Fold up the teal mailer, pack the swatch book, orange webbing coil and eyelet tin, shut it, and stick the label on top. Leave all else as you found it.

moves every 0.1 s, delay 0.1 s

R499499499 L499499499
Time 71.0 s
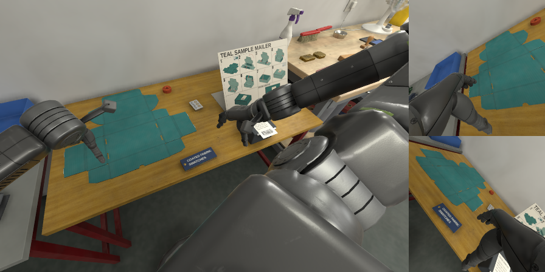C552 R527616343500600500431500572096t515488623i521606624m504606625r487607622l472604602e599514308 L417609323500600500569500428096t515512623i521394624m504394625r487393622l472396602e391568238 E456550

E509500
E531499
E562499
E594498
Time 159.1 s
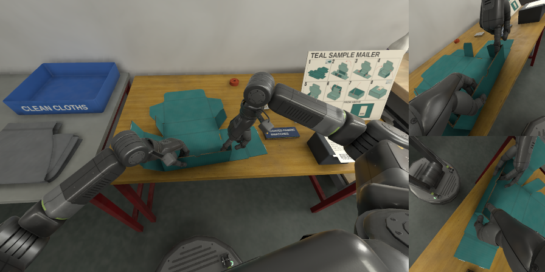C552 R543623334553585501415553499000t531581591i528643597m505540564r491537559l479537555e605580304 L483635324523597489453501412000t531455620i525444621m505457611r488395622l472397603e402607258 E483548

R501499489i504501499 Li497513494m501508499
Ri503501499 Lm501508498
Ri502500500 Lt491471483i497511495m502509496
Ri501500501
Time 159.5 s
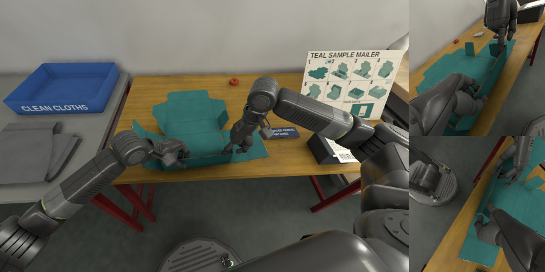C552 R543623331553585499415553503000t531581591i528644596m505540564r491537559l479537555e607580303 L483635324522597489452501412000t532458621i525446621m505460611r488395622l472397603e402607258 E483548

R499498501i501499501
R498493507i501499502 L498504500
R497486514i501498502 L498506500
R497472513i500499501 L499506498502499501500
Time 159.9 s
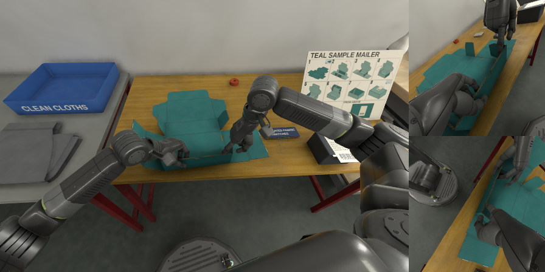C552 R543621333553585499415553502000t531581591i528643597m505540564r491537559l479537555e605580305 L483635325522597489452501412000t532457620i525446621m505460611r488395622l472397603e402607258 E483548

R502463509500500501500i499500499 L499506496505499501500
R520470507500503504500
R539484508500505507500
R551497509501506509500i500501499
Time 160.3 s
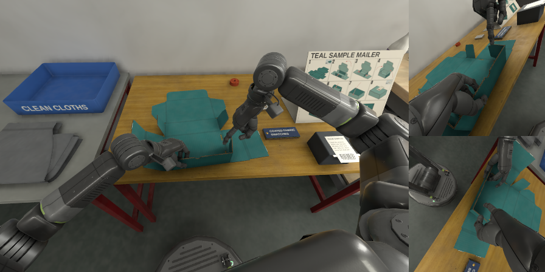C552 R549609337549587498413550504000t531581591i527643597m505540564r491537559l479537555e611574301 L483635324522597495452506413000t532457620i525446621m505460611r488395622l472397603e402608256 E483548

R554505509501507509500
R554510508501508509500
R552513506501507509500
R547520503502506509500
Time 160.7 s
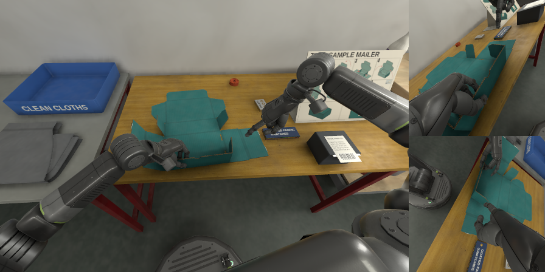C552 R571612341536593494408537514000t531581591i527644596m505540564r491537559l479537555e626563283 L483635325522597495452506412000t532457620i525446621m505460611r488395622l472397603e402607256 E483548

R543529499502506508500 L498504498
R540534496502506507500 L498493498
R536535496502505507500 L498480499e497490508
R528536497502503506500 L499470502
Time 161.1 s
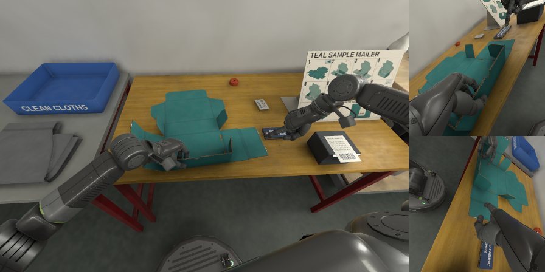C552 R589625340524597494406525523000t531581591i527644596m505540564r491537559l479537555e631551273 L482633324521598494452505412000t532456620i525445621m506461612r488395622l472397603e401606258 E483548

R518536499502501505500 L499469502500499500500m499497498
R507537500501499505500 L499470502m499493500
R498533500501498504500 L499473503t490474485m500492501
R487520499 L499484502t490476485m500498499
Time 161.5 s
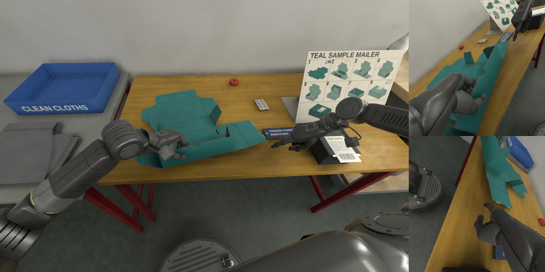C552 R595641340516599495404517524000t531581591i527644596m505540564r491537559l479537555e630555274 L482621325521598495453505412000t532453619i525443622m505457611r488395622l472397603e400601263 E483548

R480507497501499501500 L499494500t491477486i496514494m500503498
R476500496 Li496514493m500505498
R477498496500500501500i500500501 L499501499
R482490499 L500509498m501506498
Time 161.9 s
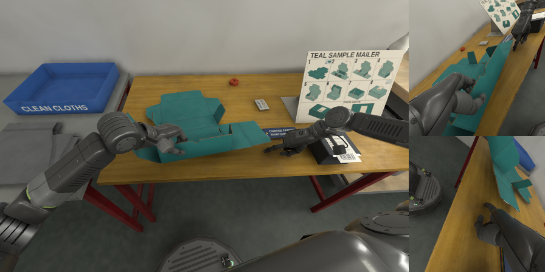C552 R586645339514599496404514523000t531581591i527644596m505540564r491537559l479537555e630558276 L482618325521598494453505412000t532453619i525443622m505457611r488395622l472397603e401600263 E483548

R487481501 L500518497m501508497
R488476501500500499500i500500499 L499523497m502509495
R486475499i500501498 L499523497m501509493
R483476499500500498500i500502497 L499522497m500509492
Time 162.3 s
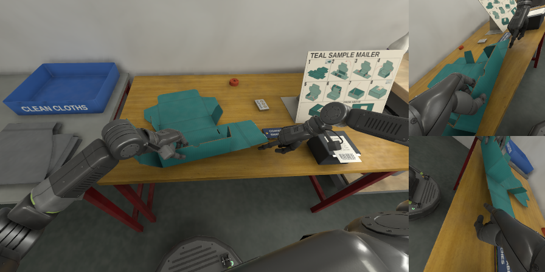C552 R581638339514599496404515523000t531581591i527643598m505540564r491537559l479537555e630556275 L482626325521598494453505412000t532454619i525444621m505460611r488395622l472397603e401604259 E483548

R480478499500500497500i500504495 L499520498m500507491
R477480497499500497500 L499520499
R476482496 L500518499
R474484496500500499500i500500499 L500512499
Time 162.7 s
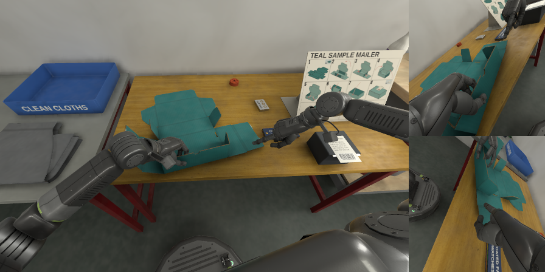C552 R573629339518598495405519523000t531581591i527646594m505540564r491537559l479537555e629557277 L482635324521598495453505412000t532454619i525444621m505461609r488395622l472397603e401607256 E483548

R473486496500500498500i500499501 L499506499
R473487497499500498500i500500499
R473489497
R474490497499500499500e493511512
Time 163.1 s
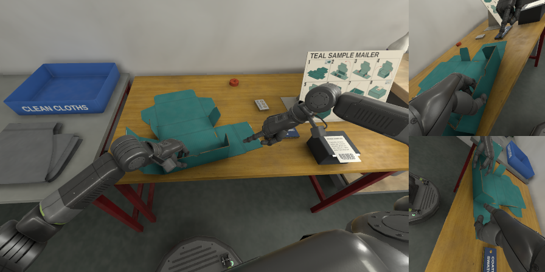C552 R562623337520598495405521523000t531581591i526643597m505540564r491537559l479537555e627563281 L483636325522597495453507412000t532455620i525444621m505462608r488395622l472397603e401608256 E483548

R476491498499500498500i501503496e492509514
R477491501500499497500e489513517
R479491505500498497500
R479492505499497497500
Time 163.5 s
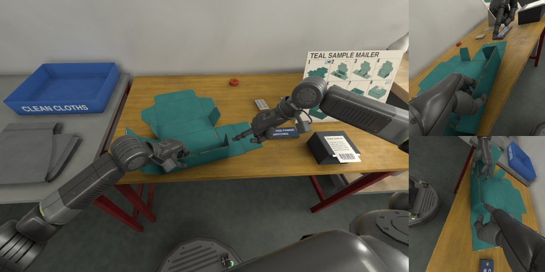C552 R551619337524597495406524522000t531581591i527645596m505540564r491537559l479537555e622568288 L483635325522597495453507412000t532455620i525444621m505462608r488395622l472397603e401608256 E483548

R479495504499498497500
R478501501499499496500
R479506499499500495500
R485512498498500493500
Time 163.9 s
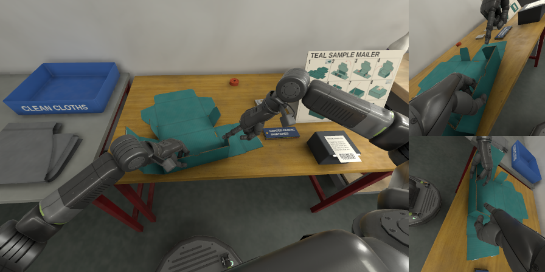C552 R544618338529596494406529520000t531581591i527645596m505540564r491537559l479537555e615574297 L483635324522597495453507412000t532455620i525444621m505462608r488395622l472397603e402608256 E483548

R494514499499500493500
R509499501500500499500
R524482503501500507500
R536482504502500509500
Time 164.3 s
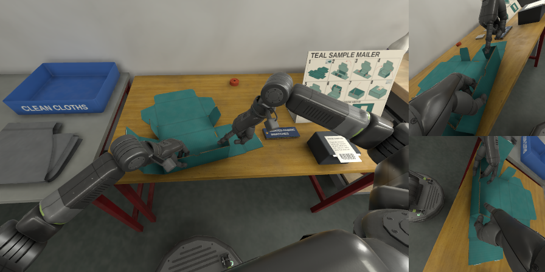C552 R547618338531595493407531520000t531581591i527645596m505540564r491537559l479537555e617573295 L483635324522597495453507412000t532455620i525444621m505462608r488395622l472397603e402608256 E483548

R542493505502500507500
R543505506501500505500
R542514507501500504500
R541517506501500503500
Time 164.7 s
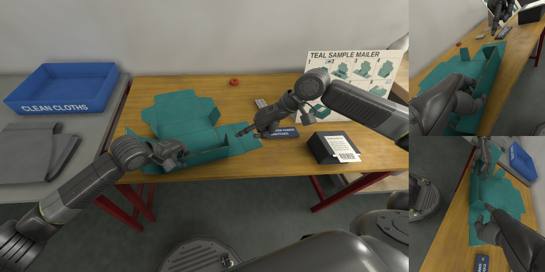C552 R562619341523597495405523520000t531581591i527645596m505540564r491537559l479537555e626563283 L483635325522597495453507412000t532455620i525444621m505462608r488395622l472397603e401608256 E483548

R540515504500501502500
R540509501500502501500
R538504500500503500500
R524501500
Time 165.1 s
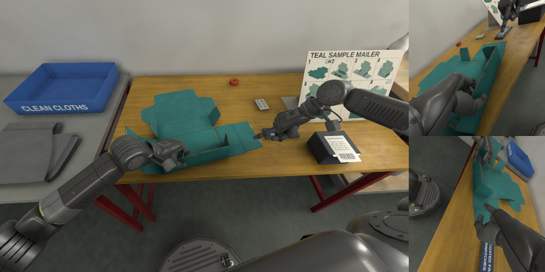C552 R582624342520598495405520523000t531581591i527645596m505540564r491537559l479537555e630555275 L483635324522597495453507412000t532455620i525444621m505462608r488395622l472397603e401608256 E483548

R507500500
hold
hold
hold
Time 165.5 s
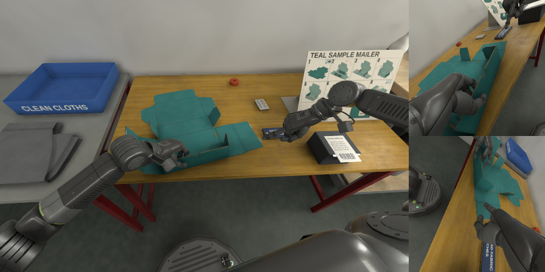C552 R584625342520598495405521523000t531581591i527645596m505540564r491537559l479537555e630554275 L483635324522597495453507412000t532455620i525444621m505462608r488395622l472397603e401608256 E483548

hold
R498499501
hold
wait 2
R486490509500494496500
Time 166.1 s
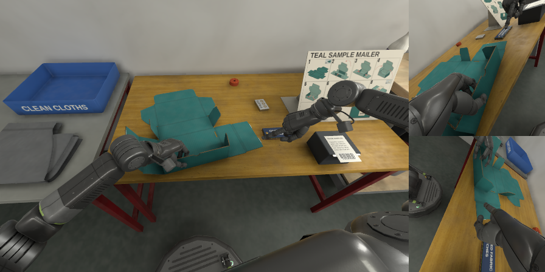C552 R584625342520598495405521523000t531581591i527645596m505540564r491537559l479537555e630554275 L483635324522597495453507412000t532455620i525444621m505462608r488395622l472397603e401608256 E483548

R473481518499487493500
R468476523499484492500e477536539
R468476523499484491500e472528541
R465477518500485490500
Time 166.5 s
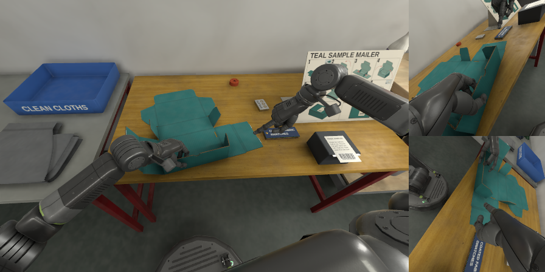C552 R572616351531595500405531502000t531581591i527645596m505540564r491537559l479537555e621568290 L483636325522597495453506412000t532455620i525444621m505462608r488395622l472397603e401608256 E483548

R461480511500487490500
R457486501500490491500
R453490492501492492500
R452493487501494492500
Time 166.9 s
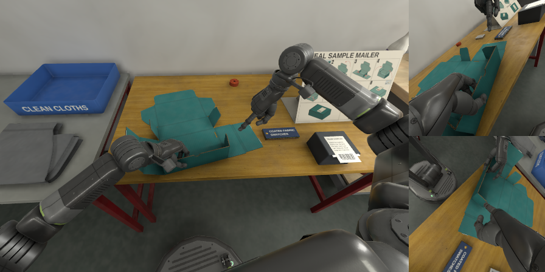C552 R555610352543590506411544488000t531581591i527645596m505540564r491537559l479537555e608573304 L483636325522597495453506412000t532455620i525444621m505462608r488395622l472397603e402608256 E483548

R453496486501494492500
R464508488501495493500
R476520491501497496500 L499505499
R488529495500499498500 L499503499
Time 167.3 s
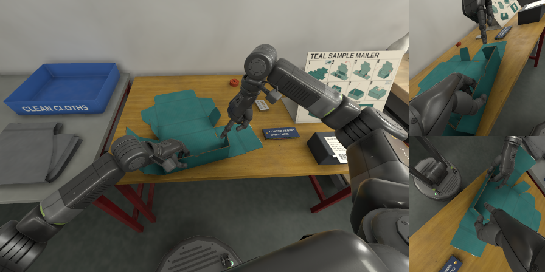C552 R540613348552585511417553482000t531581591i527645596m505540564r491537559l479537555e597578312 L483636325522597495453506412000t532455619i525444621m505462608r488395622l472397603e402608256 E483548

R497532497 L499501499
R502524492 L499500499
R504511486
R504502483501504501500 L499500499499503500500
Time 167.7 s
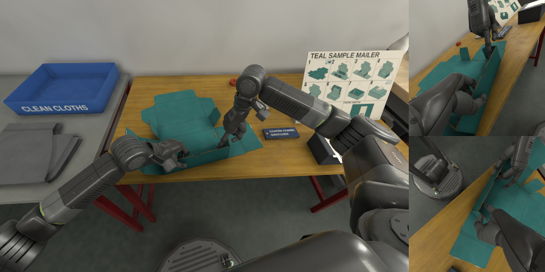C552 R540623344552585510417553482000t531581591i527645596m505540564r491537559l479537555e599581309 L483636324522597495453506412000t532455619i525444621m505462608r488395622l472397603e402608256 E483548

R505500482501508500500 L499500500500506500500
R505499481500509500500i501504495 L499500501500508501500
R505499480499509500500i503504494 L500501501499509501500
R504499480499509500500i505504494 L500501501499509500500
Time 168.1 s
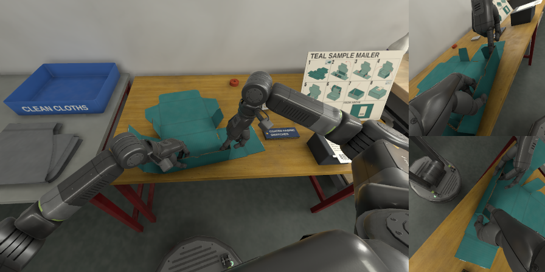C552 R542623336553585504416553494000t531581591i525647593m505540564r491537559l479537555e604581305 L483636324521598492443505418000t533455620i525444621m505463606r488395622l472397603e401606258 E483548

R503499482500509500500i507502495 L500501501500508500500
R501499488i509500499 L500501501500505500500
Ri509500499
R499499498499499500500i507501497 L499500500
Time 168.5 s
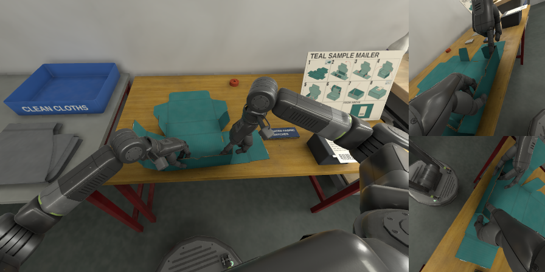C552 R543623332553585500415553502000t531581591i530648591m505540564r491537559l479537555e606581303 L483636325520597491437506423000t533455620i525444621m505463606r488395622l472397603e401604259 E483548

Ri504502496
R499499499i499502496 Lm500496505
R499498500i496503495 L499501500m500492508
R498495507i493504494 L499502500m499490509
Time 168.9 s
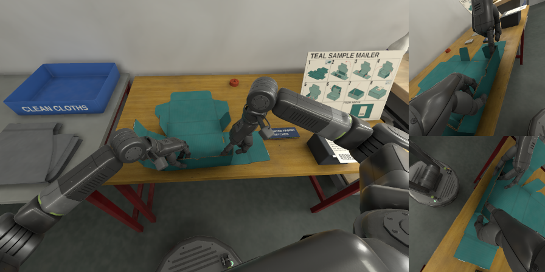C552 R543623331553585499415553501000t531581591i528648590m505540564r491537559l479537555e606581303 L483636325520597491437506423000t533455619i525444621m505460610r488395622l472397603e401604259 E483548

R498489514i494504493 L499503499m500496504
R498476513i498500500 L500503498502500501500m500503498
R501465507i502496506 L500503496505500501500m500505495
R514468504501502503500i504496506 L500503495506500501500
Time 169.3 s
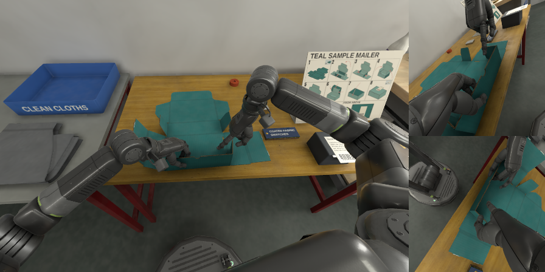C552 R543612336552585499415552501000t531581591i525647593m505540564r491537559l479537555e604578306 L483636325520598497437510423000t532454619i525443621m505459611r488395622l472397603e400605257 E483548

R529479504501505505500 L500503494506500501500
R543491504501508507500e538479469
R549501503501509509500e542475459 L501503496501501501500
R551506503501508509500i500501499
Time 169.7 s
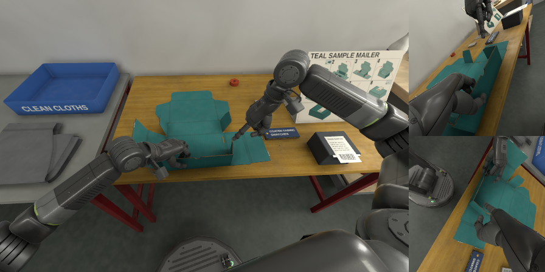C552 R559609338543590495411544510000t531581591i527645595m505540564r491537559l479537555e618569294 L483635324520598502437514423000t532453619i525443621m505459610r488395622l472397603e399606255 E483548

R549508503501508509500
R547513502501508508500i500500499
R544520499501507507500 L500500498
R540526497502506507500i500498502 L500489498
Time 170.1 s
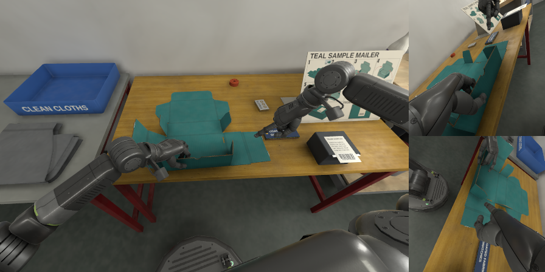C552 R579616339531595493408532521000t531581591i527645595m505540564r491537559l479537555e629556277 L483636324519598502437514423000t532453619i525443621m505459610r488395622l472397603e399606255 E483548

R537530497502505507500 L500475500
R535531497502505506500 L499467502
R532531497502504506500 L499467502m500502499e497484515
R522532498502502505500 L499469503m501503499
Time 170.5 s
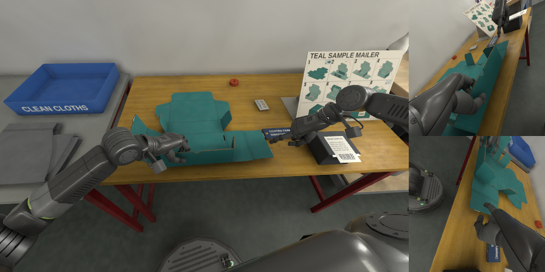C552 R594629337521597493407522528000t531581591i527644596m505540564r491537559l479537555e631548270 L483624325519598502437514424000t532452619i525443621m505459610r488395622l472397603e398601260 E483548

R510531499502500504500 L499472503m501504499
R503531500501498504500 L499482502m501505498
R500529501501498503500 L499493500
R499517501
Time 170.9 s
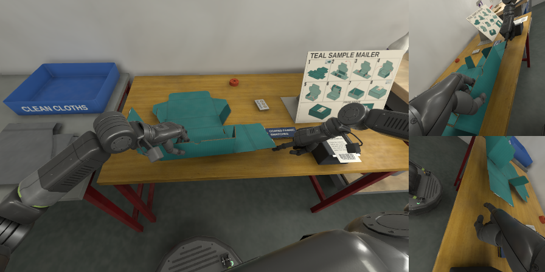C552 R597643338515599495405516527000t531581591i527644596m505540564r491537559l479537555e631552273 L483616325519598501437513424000t532453619i525443621m505461610r488395622l472397603e398598263 E483548

R499505500500499500500
hold
hold
hold
R499499499
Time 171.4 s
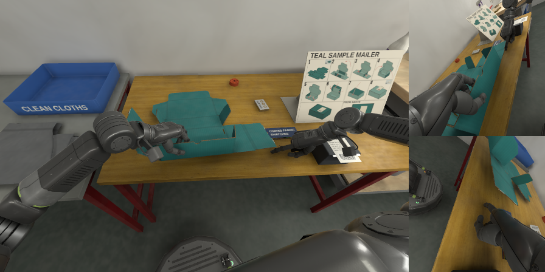C552 R597645338515599495405516527000t531581591i527644597m505540564r491537559l479537555e630554273 L483616325519598501437513424000t532453619i525443621m505461610r488395622l472397603e398598263 E483548

L498500499
R499498498
hold
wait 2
R488500499501500501500
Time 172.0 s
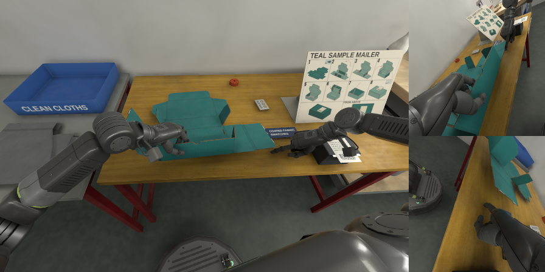C552 R597644337515599495405516527000t531581591i527644597m505540564r491537559l479537555e631553273 L482616325519598501437513424000t532453619i525443621m505461610r488395622l472397603e397598262 E483548

R476500498 L499501500
R471500497500500501500 L499510498
R472498498500500501500 L499519497
R480489498 L500524496
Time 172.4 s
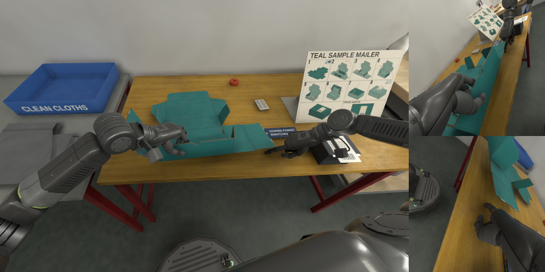C552 R587645337514599496405515527000t531581591i527644597m505540564r491537559l479537555e630555274 L482620325519598501437513424000t532453619i525443621m506461610r488395622l472397603e397600261 E483548

R488480497 L500523496
R490476497500500499500 L500523496
R487476498 L500521498m499498498
R482476499500500498500 L500521499m499496498
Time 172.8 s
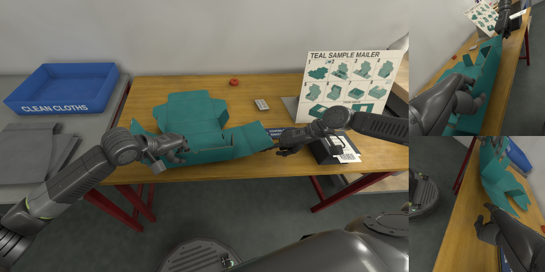C552 R582637336514599496405515527000t531581591i527643597m505540564r491537559l479537555e631552273 L483630324519598502437514424000t532453619i525443621m505461611r488395622l472397603e398604257 E483548

R479478499499500497500i499500500 L499520499m500495499
R476480498 L499514499m500499500
R475482498499500498500 L499508499m500502501
R474484498i501501499 L499505499499500501500
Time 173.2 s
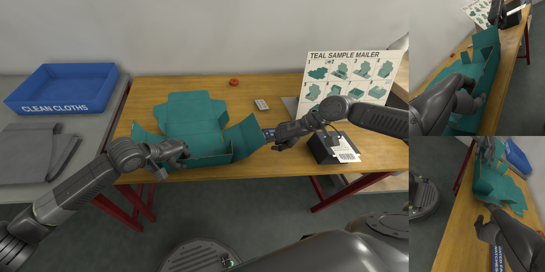C552 R572628335518598495405519527000t531581591i526643598m505540564r491537559l479537555e630554275 L483636324520598503437515424000t533453619i525443621m505458609r488395622l472397603e398606255 E483548

R474486498500500499500
R473487497500500499500i503503497
R473489497499500498500i503503496
R473490497499500498500i503503496
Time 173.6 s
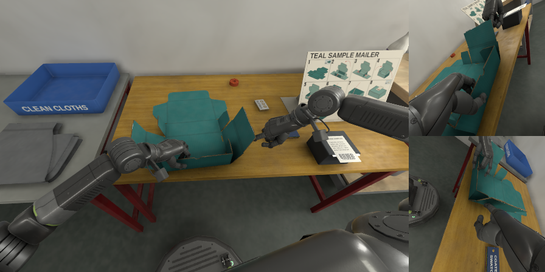C552 R562623334520598495406520527000t531581591i527644597m505540564r491537559l479537555e628560279 L483636324519598503437515424000t533453619i525443621m505460610r488395622l472397603e399606255 E483548

R475491499499499498500i503504494e491513516
R477491502499498498500i502504494
R479490505499498498500i500504494
R479492505499498497500i498505494
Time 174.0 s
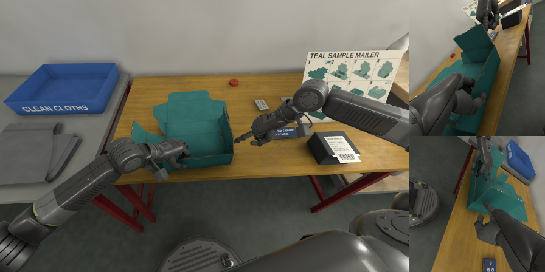C552 R553619335523597494406524525000t531581591i528642599m505540564r491537559l479537555e623566287 L483636324519598503437515423000t533453619i525443621m505460610r488395622l472397603e399606255 E483548

R476495504499498497500i498505494
R475501502499498496500i498505494
R478507499499499495500i500504494
R485514498498500493500i503504494
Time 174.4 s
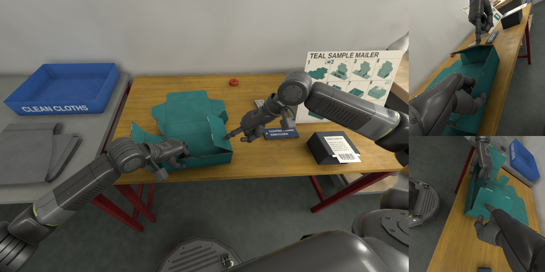C552 R544618336528596493407529523000t531581591i524645595m505540564r491537559l479537555e616573295 L483636324519598503437515423000t533453619i525443621m505460610r488395622l472397603e399606255 E483548

R493515499498500492500i506504494
R509500501500500498500i509504494
R524484501502500506500i508503494
R537484502502499508500i505502496
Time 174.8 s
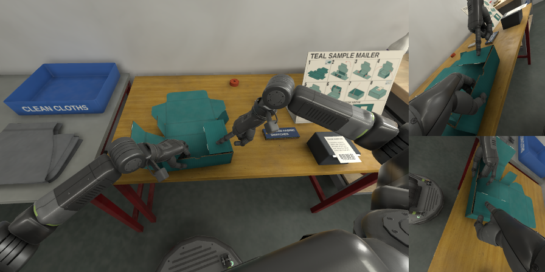C552 R545620336532595492408533523000t531581591i531649589m505540564r491537559l479537555e618572293 L483636324520598503437515423000t533452618i525443621m505460610r488395622l472397603e399606255 E483548

R544493503501499506500i500501498
R544506504501500505500i494501498
R543514505501500504500i489500501
R542516504501501502500i488500500
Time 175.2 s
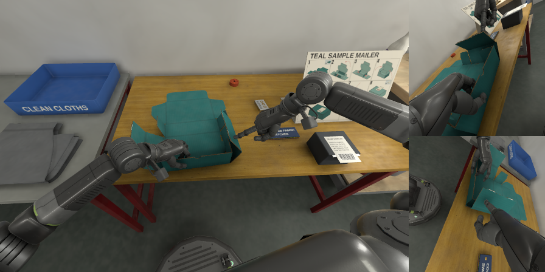C552 R562619338522597494405523523000t531581591i529649590m505540564r491537559l479537555e628560280 L483636324519598503437515423000t533452619i525443621m505460610r488395622l472397603e399606255 E483548

R540514502501501501500i495499501
R540510500500502501500i503497504
R537504498500503500500i506496506
R523501498i505496505
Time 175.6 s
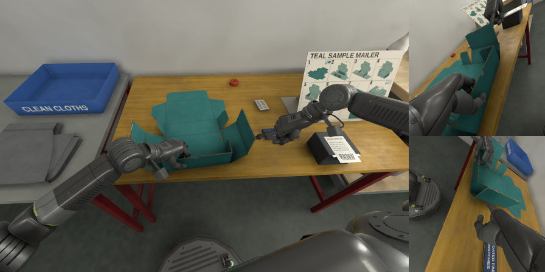C552 R582625338520598494406521526000t531581591i525646594m505540564r491537559l479537555e631551273 L483636324519598503437515423000t533452619i525443621m505460610r488395622l472397603e399606255 E483548

R508500499
R500499500
hold
hold
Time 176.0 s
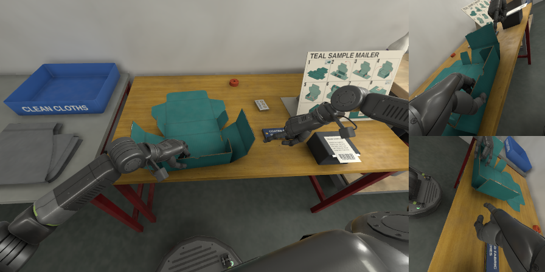C552 R584625338520598494406521526000t531581591i527643597m505540564r491537559l479537555e631550272 L483636324519598503437515423000t533452618i525443621m505460610r488395622l472397603e399606255 E483548

hold
Rt500499502i500499502m500500501
Rt499486515i499491510m500499512
Rt495461531i498482517m500510540r500501501l500501501
Rt488422531i498473520m500541556r500501503l500501503
Rt487431518i498474516m502564544r500502506
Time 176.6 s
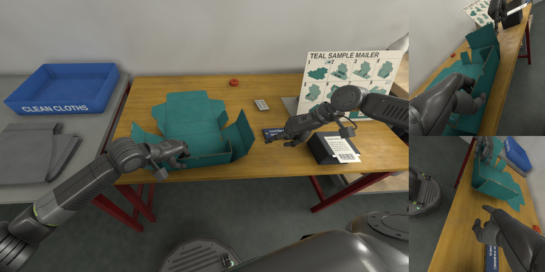C552 R584625338520598494406521526015t529556616i525630611m504542593r491538560l479538555e631550272 L483636324519598503437515423000t533452619i525443621m505460610r488395622l472397603e399606255 E483548

Rt488447500i499481510m501555519l500501504
Rt494475495
Rm500510500r499501502
Rm500503500
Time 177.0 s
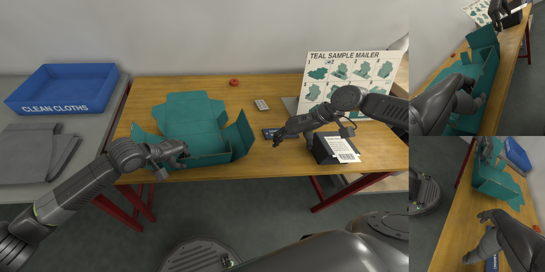C552 R584625338520598494406521526096t516490623i524607624m506605625r490539565l479539560e631550272 L483636324519598503437515423000t533452618i525443621m505460610r488395622l472397603e399606255 E483548

hold
hold
R484488511499497503500t500508502i500497501m500497500 L500507497
R469476522499494507500t500514502i500492502m500492500 L500508497
